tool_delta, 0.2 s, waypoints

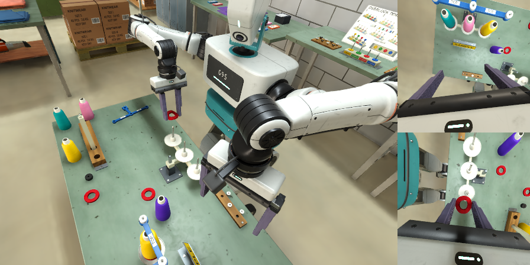R -74 572 678, 8 98 -16, -86 -1 -51, 49. L 98 451 221, 0 100 0, -79 0 61, 128. Base. Camera 1499, 4 70 71, 100 -6 0

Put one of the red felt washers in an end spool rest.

R596504482501501503499 L500500500500499501500 B500500500
